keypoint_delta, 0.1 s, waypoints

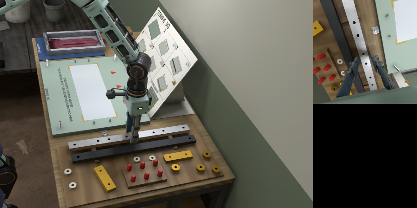R 19 897 929, -1 100 0, -32 0 95, 42. Base. Camera 943, 7 63 77, 99 -12 0

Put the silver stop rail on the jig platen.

R500502500500500500501501500 B500500500
